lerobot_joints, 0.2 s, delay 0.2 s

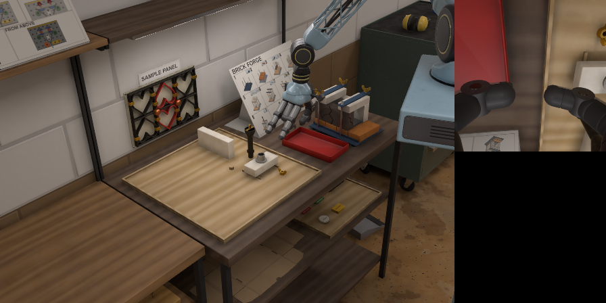R joints 67 73 43 103 -75 38 -48, 585 -335 135, 3 6 -100, 36 93 6, 28, tips 0 -27 158, 30 123 159, 0 24 160, -30 125 157. Torso joints 857. Base. Camera 59 1307 1052, 38 -77 -51, -91 -42 -5
{"j1.pos": 67.0, "j2.pos": 73.0, "j3.pos": 42.6, "j4.pos": 103.3, "j5.pos": -75.4, "j6.pos": 38.4, "j7.pos": -47.6, "grip.pos": 18, "thumb_x.pos": 0.0, "thumb_y.pos": -27.3, "thumb_z.pos": 157.9, "index_x.pos": 30.3, "index_y.pos": 122.6, "index_z.pos": 158.9, "middle_x.pos": 0.0, "middle_y.pos": 24.2, "middle_z.pos": 160.1, "ring_x.pos": -30.3, "ring_y.pos": 124.7, "ring_z.pos": 157.0, "t1.pos": 856.8, "forward.pos": 0.0, "left.pos": 0.0, "turn_left.pos": 0.0}

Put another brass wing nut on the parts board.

{"j1.pos": 73.5, "j2.pos": 72.5, "j3.pos": 46.4, "j4.pos": 97.2, "j5.pos": -69.0, "j6.pos": 44.2, "j7.pos": -60.3, "grip.pos": 19, "thumb_x.pos": 0.0, "thumb_y.pos": -27.9, "thumb_z.pos": 157.9, "index_x.pos": 30.3, "index_y.pos": 125.0, "index_z.pos": 156.6, "middle_x.pos": 0.0, "middle_y.pos": 24.3, "middle_z.pos": 160.0, "ring_x.pos": -30.3, "ring_y.pos": 124.9, "ring_z.pos": 156.4, "t1.pos": 855.1, "forward.pos": 0.0, "left.pos": 0.0, "turn_left.pos": 0.0}
